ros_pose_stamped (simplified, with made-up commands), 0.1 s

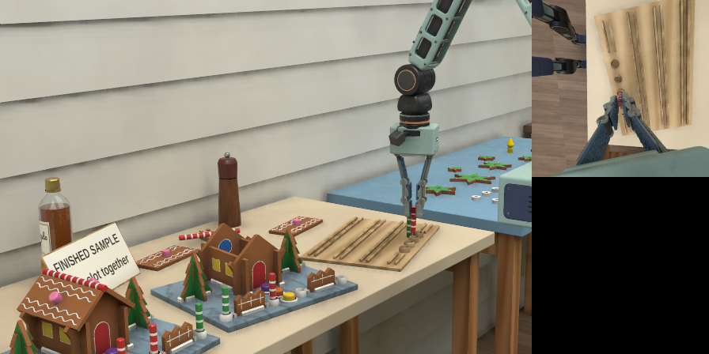R 430 -168 87, 0 0 -100, 95 30 0, 10. Base. Camera -417 1389 549, 61 -76 -22, -78 -62 -3
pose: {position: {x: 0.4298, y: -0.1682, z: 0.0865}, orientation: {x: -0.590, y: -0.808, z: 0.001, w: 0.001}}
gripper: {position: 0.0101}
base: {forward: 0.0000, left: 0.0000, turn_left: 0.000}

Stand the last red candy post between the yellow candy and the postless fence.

pose: {position: {x: 0.4303, y: -0.1353, z: 0.1136}, orientation: {x: -0.589, y: -0.808, z: 0.001, w: 0.002}}
gripper: {position: 0.0073}
base: {forward: 0.0001, left: 0.0000, turn_left: 0.000}
